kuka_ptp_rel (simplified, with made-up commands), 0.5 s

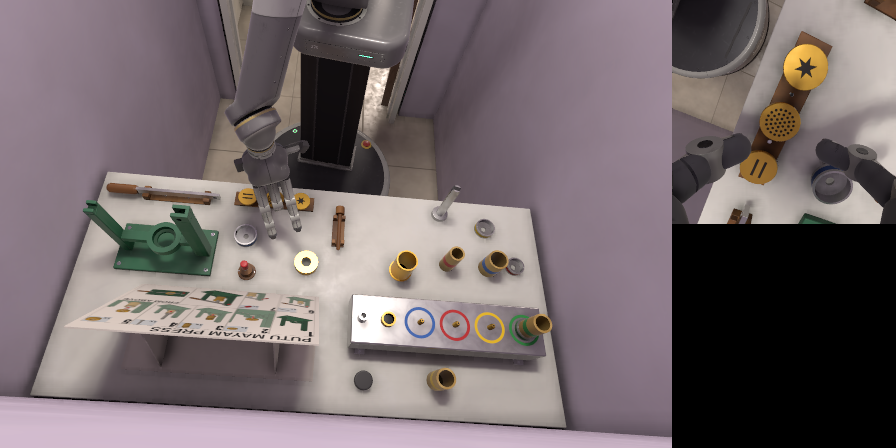R joints -1 35 -15 126 23 29 -75, 466 -76 879, -2 7 -100, 89 46 1, 56, tips 0 -41 164, 30 123 158, 0 38 166, -30 123 158. Torso joints 829. Base. Camera 951 95 1771, -43 0 -90, -17 98 8

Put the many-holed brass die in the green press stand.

PTP_REL {A1 3.00, A2 3.51, A3 3.19, A4 -0.08, A5 3.88, A6 -4.75, A7 -0.62}
GRIP(56.0)
